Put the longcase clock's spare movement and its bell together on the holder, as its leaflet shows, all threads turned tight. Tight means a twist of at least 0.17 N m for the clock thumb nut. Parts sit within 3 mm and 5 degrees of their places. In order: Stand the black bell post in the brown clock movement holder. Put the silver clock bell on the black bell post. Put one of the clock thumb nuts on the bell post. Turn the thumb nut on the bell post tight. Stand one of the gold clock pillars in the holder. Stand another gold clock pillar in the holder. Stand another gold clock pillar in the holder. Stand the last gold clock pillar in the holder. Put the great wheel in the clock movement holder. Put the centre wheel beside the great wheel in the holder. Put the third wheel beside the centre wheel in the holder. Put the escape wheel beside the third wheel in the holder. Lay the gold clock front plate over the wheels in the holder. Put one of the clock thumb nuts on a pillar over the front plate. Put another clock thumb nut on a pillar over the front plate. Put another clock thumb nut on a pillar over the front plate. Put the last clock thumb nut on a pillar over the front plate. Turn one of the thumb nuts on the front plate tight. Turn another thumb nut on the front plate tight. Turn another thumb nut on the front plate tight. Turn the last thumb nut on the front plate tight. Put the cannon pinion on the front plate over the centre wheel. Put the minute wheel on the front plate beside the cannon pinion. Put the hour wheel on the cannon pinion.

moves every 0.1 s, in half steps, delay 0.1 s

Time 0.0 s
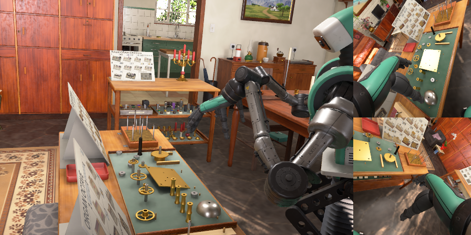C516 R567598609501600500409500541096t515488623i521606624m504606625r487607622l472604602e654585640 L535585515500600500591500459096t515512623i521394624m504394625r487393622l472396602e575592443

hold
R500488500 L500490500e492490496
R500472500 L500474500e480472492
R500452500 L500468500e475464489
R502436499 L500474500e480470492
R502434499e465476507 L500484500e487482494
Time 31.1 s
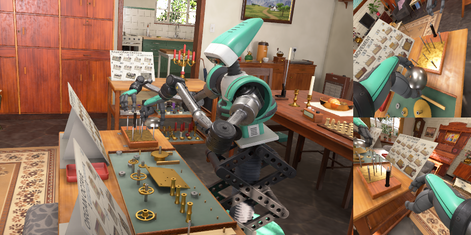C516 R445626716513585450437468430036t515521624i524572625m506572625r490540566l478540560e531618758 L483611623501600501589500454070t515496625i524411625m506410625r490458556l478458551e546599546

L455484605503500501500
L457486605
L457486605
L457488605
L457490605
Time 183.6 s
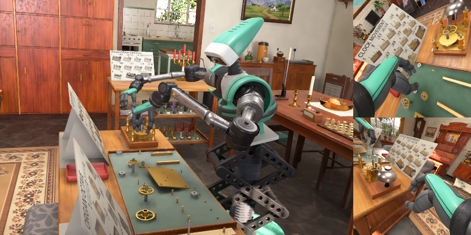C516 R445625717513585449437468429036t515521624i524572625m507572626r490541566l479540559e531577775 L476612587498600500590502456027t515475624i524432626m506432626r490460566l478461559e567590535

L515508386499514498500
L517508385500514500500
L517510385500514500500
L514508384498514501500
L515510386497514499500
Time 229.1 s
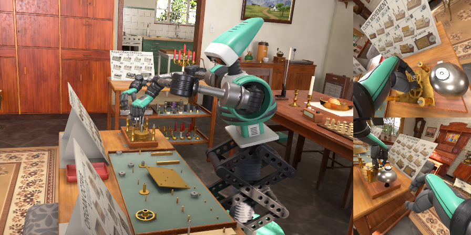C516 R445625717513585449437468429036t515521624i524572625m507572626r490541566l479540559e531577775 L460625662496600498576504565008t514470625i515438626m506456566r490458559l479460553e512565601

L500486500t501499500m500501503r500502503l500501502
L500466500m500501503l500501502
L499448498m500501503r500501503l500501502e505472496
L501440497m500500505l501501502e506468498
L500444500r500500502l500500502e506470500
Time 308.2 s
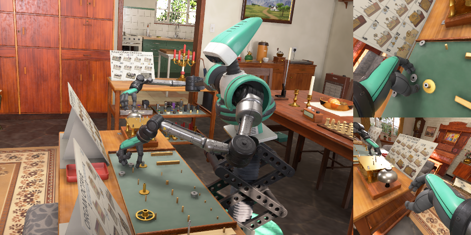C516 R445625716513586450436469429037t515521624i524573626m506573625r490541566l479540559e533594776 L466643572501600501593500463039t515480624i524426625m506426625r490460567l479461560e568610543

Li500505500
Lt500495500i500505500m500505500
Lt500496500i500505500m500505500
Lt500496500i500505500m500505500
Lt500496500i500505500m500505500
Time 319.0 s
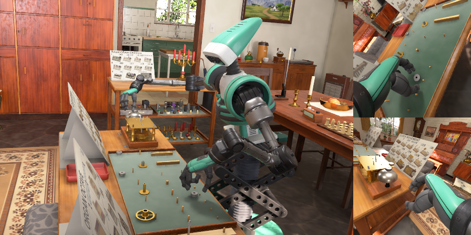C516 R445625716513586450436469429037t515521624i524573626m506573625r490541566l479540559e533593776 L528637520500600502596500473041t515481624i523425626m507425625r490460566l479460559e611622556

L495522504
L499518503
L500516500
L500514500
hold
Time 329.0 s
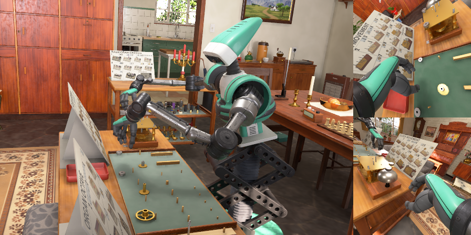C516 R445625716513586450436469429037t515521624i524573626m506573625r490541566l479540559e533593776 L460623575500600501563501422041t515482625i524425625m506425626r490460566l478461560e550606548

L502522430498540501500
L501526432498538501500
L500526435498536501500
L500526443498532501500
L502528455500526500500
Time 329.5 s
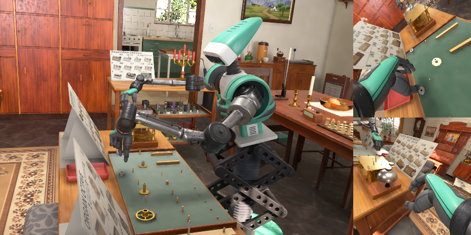C516 R445625716513586450436469429037t515521624i524573626m506573625r490541566l479540559e533593776 L461629557500600501533500405041t515482625i524425625m506425626r490460566l478461560e543601550

L501530472499516498500
L500528487497508499500
L501518496498504501500
hold
hold
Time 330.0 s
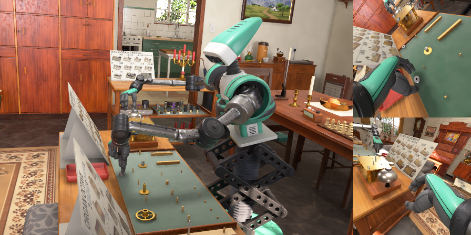C516 R445625716513586450436469429037t515521624i524573626m506573625r490541566l479540559e533593776 L461636550501600500519500402041t515482625i524425625m506425626r490460566l478461560e538598552

hold
hold
L498510501
L497520503
L497524503
L499518503
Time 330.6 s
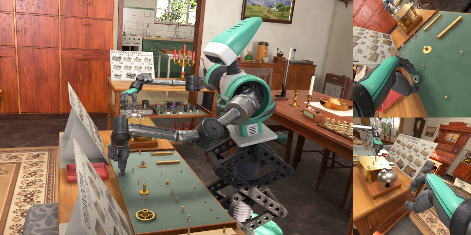C516 R445625716513586450436469429037t515521624i524573626m506573625r490541566l479540559e533593776 L460639550501600500519500402041t515482625i524425625m506425626r490460566l478461560e538599553

L500516500
L502512499
L502508499
hold
hold
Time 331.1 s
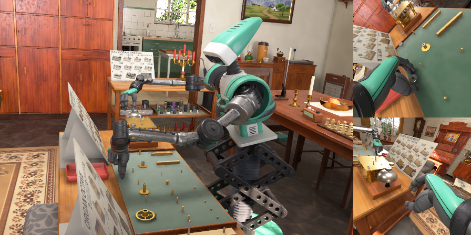C516 R445625716513586450436469429037t515521624i524573626m506573625r490541566l479540559e533593776 L460642550501600500519500402041t515482625i524425625m506425626r490460566l478461560e538600553

L500498500t500496500i500503500m500503500
Lt500494500i500505500m500506500
Lt500494500i500505500
Lt500495500i500505500m500506500
Lt500495500i500505500m500506500
Lt500495500i500505500m500506500
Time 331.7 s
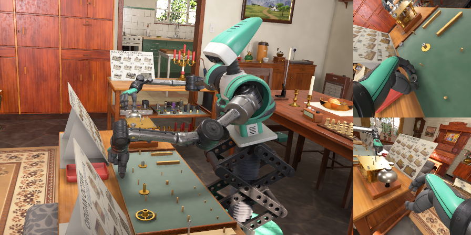C516 R445625716513586450436469429037t515521624i524573626m506573625r490541566l479540559e533593776 L460642550501600500519500402027t515474625i524432626m506433626r490460566l478461560e538600553

Lt500495500i500506500m500506500
Lt500499500i500506500m500506500
Lt500498499i500501499m500502499
Lt501490498i500502499m500504498l500500499
Lt501483495i499504498m499505497r500500497l500500497
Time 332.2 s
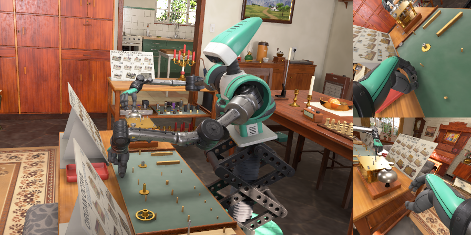C516 R445625716513586450436469429037t515521624i524573626m506573625r490541566l479540559e533593776 L460642550500600500519500402020t515473625i524438625m507438626r490460566l478461559e538600554

Lt502480494i499508498m499508496l501500497
L500498500t501482494m499509496r500500497
L500490500i498509497m500510496r499500497l501499498
L500482500i498509497l500500498
L501472502r500500497l500500498
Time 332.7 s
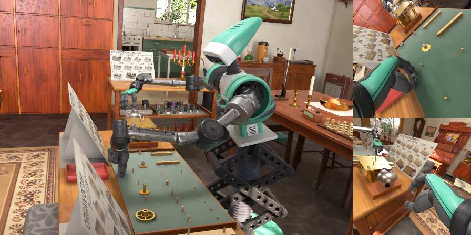C516 R445625716513586450436469429037t515521624i524573626m506573625r490541566l479540559e533593776 L460641550501600500519500402017t516469624i524437625m506438625r490460561l479460556e538600553

L502466506r500499497l500500498
L502458520500498500500
L504452537t500483495r500499497l500499498
L506450557500498500500
L510450575500496500500e520510489
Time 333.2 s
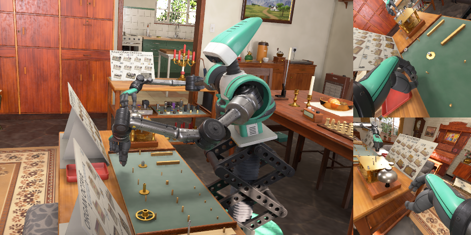C516 R445625716513586450436469429037t515521624i524573626m506573625r490541566l479540559e533593776 L461631556500600500520500402017t516470624i524438625m506438625r490459557l478459552e539599552

L511456591500496500500r500499499l500499499
L512460601500496500500
L512464608502494499500
L513468609502494499500
L513474609502494499500
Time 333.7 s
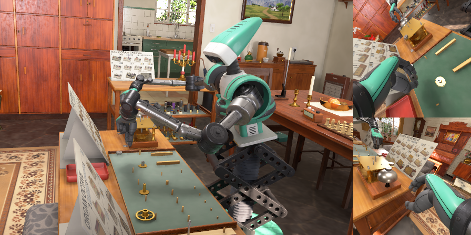C516 R445625716513586450436469429037t515521624i524573626m506573625r490541566l479540559e533593776 L463621581500600499524499403017t515470624i524438625m506438625r490458556l478458551e542603552

L512474608
L511474610500496500500
L511476610500494500500
L513476609502494499500
L513476609503494501500
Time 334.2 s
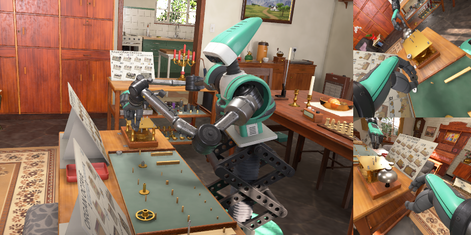C516 R445625716513586450436469429037t515521624i524573626m506573625r490541566l479540559e533593776 L466615609501600499529499404017t515470624i523438625m506438625r490458556l478458551e537606558

L513476609
L513476609500496500500
L513476609500494500500
L513480611500494500500
L513484611502494499500
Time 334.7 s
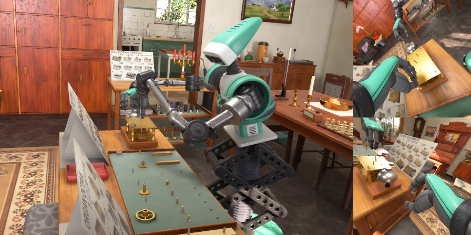C516 R445625716513586450436469429037t515521624i524573626m506573625r490541566l479540559e533593776 L469609638501600499533499406017t515470624i524438625m506438625r490458556l478458551e528607569

L513486611
L513494609501496502500
L512504606501494502500e476490554
L510520589e483486533
L509532565t499483495m500509497r499499499e491492518
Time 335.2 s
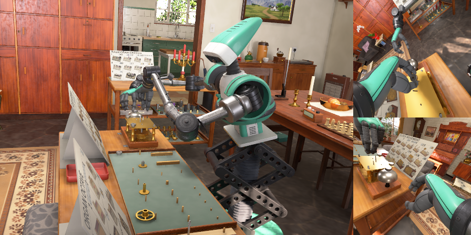C516 R445625716513586450436469429037t515521624i524573626m506573625r490541566l479540559e533593776 L472609668501600499537499407017t515470624i524438625m506438625r490458556l478458551e519603586

L506536536e500504506
L502532514502498499500
L499518503
L500506500
L500500500501500502500
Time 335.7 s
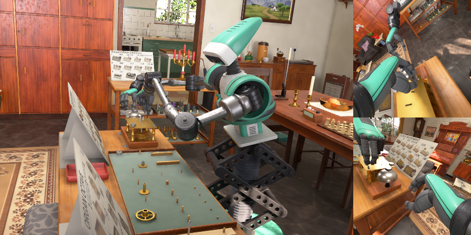C516 R445625716513586450436469429037t515521624i524573626m506573625r490541566l479540559e533593776 L473615673501600500538499408017t514470624i524438625m507437626r490457556l478458551e519604587

L502500499
hold
hold
hold
L500502500501500502500t502483495m499510496
L503504501499500504500
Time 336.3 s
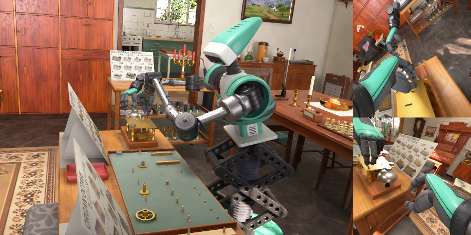C516 R445625716513586450436469429037t515521624i524573626m506573625r490541566l479540559e533593776 L473615673500600500538500408017t514470624i524438625m506437626r490457556l478458551e519605587

hold
hold
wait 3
L501502502
L501504502
L503506501
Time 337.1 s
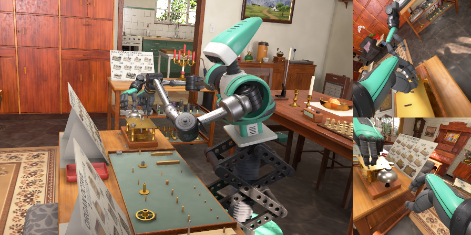C516 R445625716513586450436469429037t515521624i524573626m506573625r490541566l479540559e533593776 L473616674498600500538500408017t515470624i523438625m506438626r490457556l478458551e520605586

L502506499
L500506500
L500504500
L500506500
L502506499
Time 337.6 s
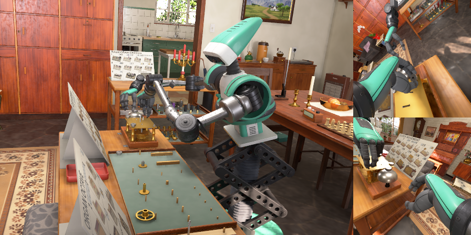C516 R445625716513586450436469429037t515521624i524573626m506573625r490541566l479540559e533593776 L473618674499600500538500408017t515470624i523438625m506438626r490457556l478458551e520606586

L502506499
L500506500
hold
L500502500
hold
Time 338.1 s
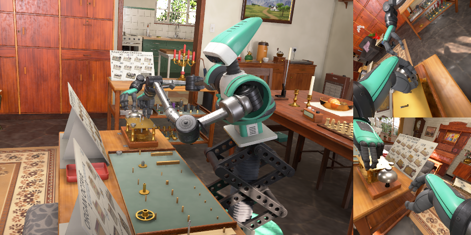C516 R445625716513586450436469429037t515521624i524573626m506573625r490541566l479540559e533593776 L473620674498600500538500408017t515470624i523438625m506438626r490457556l478458551e521607586

hold
Lt500491498i499504499m500505498
Lt501500500i500501500m500501500
Lt500501500i500499500m500499500
Lt500501500i500498500m500498500
Lt500501500i500498500m500498500
Lt500502500i500497500m500497500
Lt500507500i500493500m500492500r500502504l501502502
Lt500505499i500494500m500493499r500501504l500501503
Lm500496499r500502507l501502506
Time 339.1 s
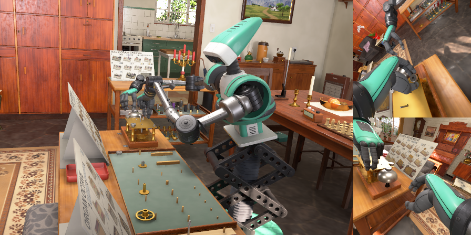C516 R445625716513586450436469429037t515521624i524573626m506573625r490541566l479540559e533593776 L473620674498600500538500408027t515475625i524433625m506433626r490458556l478459552e520607586

hold
L501486497r500500503l500500503
L500464494501496502500m501500500r500500502l500500502
L495450485501490502500r500500502
L491454471500480500500t500500501
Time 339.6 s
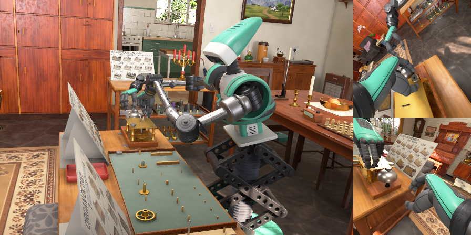C516 R445625716513586450436469429037t515521624i524573626m506573625r490541566l479540559e533593776 L473617673498600500539501408034t515478624i524429625m506429625r490459564l478460558e520606586

L486466458499472498500r500500502l501500501
L483476449499466498500
L482484445500464500500
L481492443500462500500
L483496442499462498500
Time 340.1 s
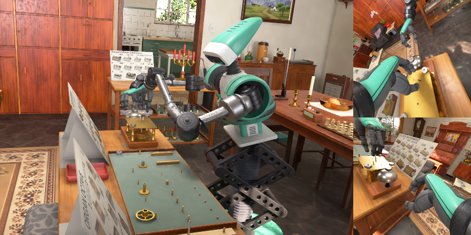C516 R445625716513586450436469429037t515521624i524573626m506573625r490541566l479540559e533593776 L469608662498600500561501421034t515478625i524429625m507429625r490460566l479461559e521603580

L483498442499462498500
L481500441500462500500
L481502443500462500500
L481504443499462498500
L482504445500462500500
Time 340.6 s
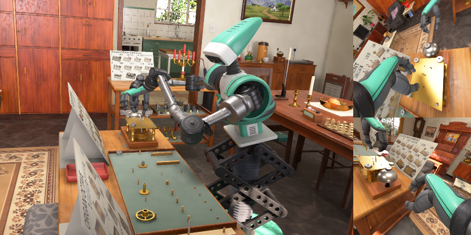C516 R445625716513586450436469429037t515521624i524573626m506573625r490541566l479540559e533593776 L464608646499600500586500449034t515478625i524429625m507429625r490460566l479461559e525603571

L481506443500462500500
L481508443500462500500
L481510443497462499500
L483510442497462499500
L483512442500462500500
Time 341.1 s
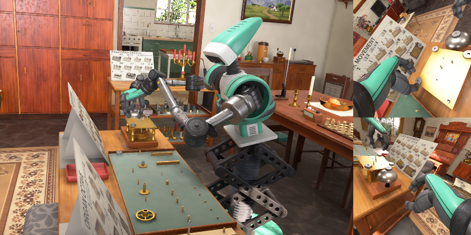C516 R445625716513586450436469429037t515521624i524573626m506573625r490541566l479540559e533593776 L459610631500600500598500481034t515478625i524429625m507429625r490460566l479461559e528604566

L481514443500462500500e511498482
L481516443500462500500
L481518443500462500500
L482524445500462500500
L481528443499462498500
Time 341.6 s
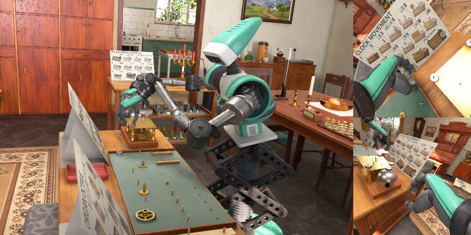C516 R445625716513586450436469429037t515521624i524573626m506573625r490541566l479540559e533593776 L455614618500600500599500512034t515478625i524429625m507429625r490460566l479461559e531604563

L483540442499462498500
L484550444498462501500
L484562452498466501500
L489570466500476500500
L493564479500486500500
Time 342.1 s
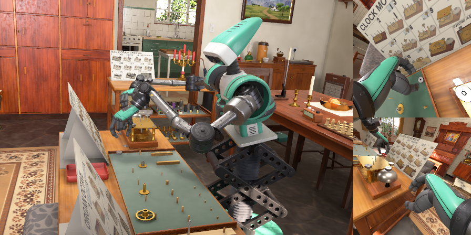C516 R445625716513586450436469429037t515521624i524573626m506573625r490541566l479540559e533593776 L450626603501600500590499544034t515478625i524429625m507429625r490460566l479461559e534607562

L499548490
L499528498e507504496
L500512500
L500502500
hold
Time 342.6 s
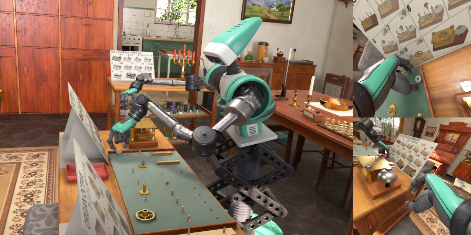C516 R445625716513586450436469429037t515521624i524573626m506573625r490541566l479540559e533593776 L449637601501600500587499550034t515478625i524429625m507429625r490460566l479461559e536610562

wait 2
L501510504
L500520506
L499524504501500502500
L499520503
L500516500
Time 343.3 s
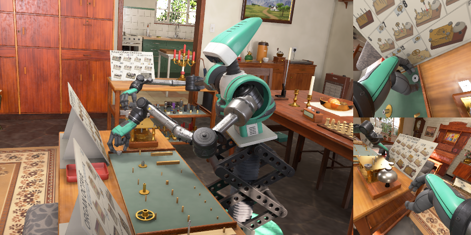C516 R445625716513586450436469429037t515521624i524573626m506573625r490541566l479540559e533593776 L449640601500600501587500550034t515478625i524429625m507429625r490460566l479461559e537612562

L502514499
hold
L500502500
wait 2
Lt500496500i500503500m500503500
Lt500494500i500505500m500505500
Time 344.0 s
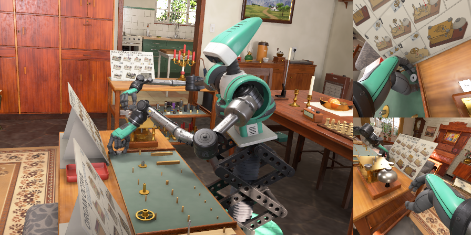C516 R445625716513586450436469429037t515521624i524573626m506573625r490541566l479540559e533593776 L449643601500600501587500550034t515478625i524429625m507429625r490460566l479461559e538613562

Lt500494500i500505500
Lt500494500i500505500m500505500
Lt500495500i500505500m500505500
Lt500500499i500505500m500505500
Lt500495498i500502499m500501499
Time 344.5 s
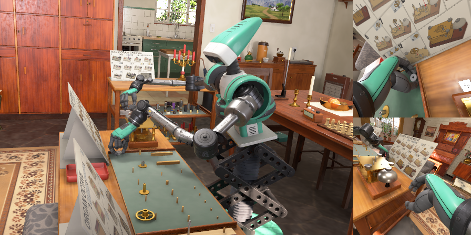C516 R445625716513586450436469429037t515521624i524573626m506573625r490541566l479540559e533593776 L449643601500600501587500550020t515471625i524436626m507435626r490460566l479461559e538613562

Lt501487496i499504498m499503498r500500498l500500498
Lt502481495i499506498m499505498r500500497
Lt502482495i499508498m499508497r500500497l501500497
Lr500500497
L500490500i498509497r500500497l501499498
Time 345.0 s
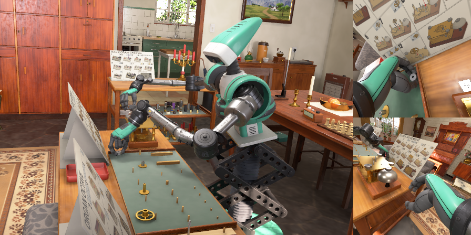C516 R445625716513586450436469429037t515521624i524573626m506573625r490541566l479540559e533593776 L449643601500600501587500550017t515468624i524436625m506435625r490460564l479461557e538613562

L500482500r500500497l500500498
L503470503r500500497l500500498
L506464504500504500500
L512456511500510500500r500499497l500499498
L519450519500516500500
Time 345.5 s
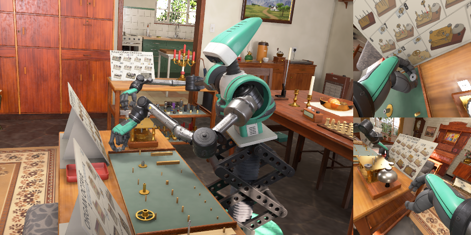C516 R445625716513586450436469429037t515521624i524573626m506573625r490541566l479540559e533593776 L450638602500600501587500549017t515468624i524436625m506436625r490460560l479460554e537611562

L527446531499524498500
L534448539499532498500r500499498l500499498
L539450542500536500500e503482484
L542452545500538500500
L543456547500540500500r500498499
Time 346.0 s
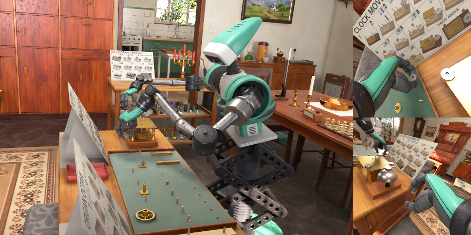C516 R445625716513586450436469429037t515521624i524573626m506573625r490541566l479540559e533593776 L457625610500600500596500527017t515468624i524436625m506436625r490458556l478459551e537608560

L543460547502540499500
L543462547502538499500
L543464547500538500500
L543466547500540500500
L543470547501540497500
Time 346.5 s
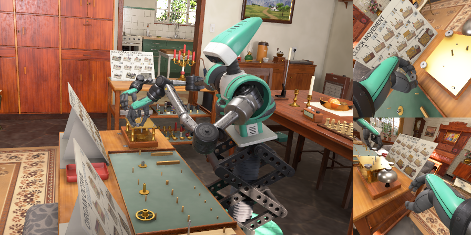C516 R445625716513586450436469429037t515521624i524573626m506573625r490541566l479540559e533593776 L468615623500600500600500493017t515468624i524436625m506436625r490457555l478459551e536606558

L543474547501538497500
L543478547500538500500
L539486542500536500500
L533496537502530499500
L527510531502526499500t501485495
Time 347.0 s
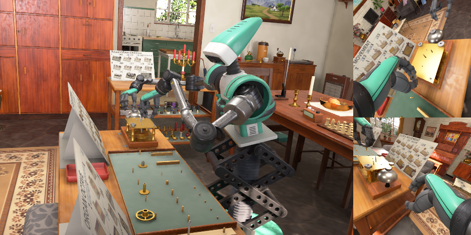C516 R445625716513586450436469429037t515521624i524573626m506573625r490541566l479540559e533593776 L480609635500600500590499457017t515468624i524436625m506436625r490457555l478459551e534605560

L523524526500522500500
L516532518500514500500
L509530508
L503518501
L500508500
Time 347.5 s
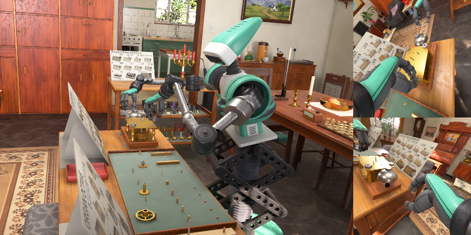C516 R445625716513586450436469429037t515521624i524573626m506573625r490541566l479540559e533593776 L484614640500600500584500445017t514468624i524436625m506436625r490457555l478459551e536608560

hold
hold
hold
L502502499499500503500
L502506499497500505500
hold
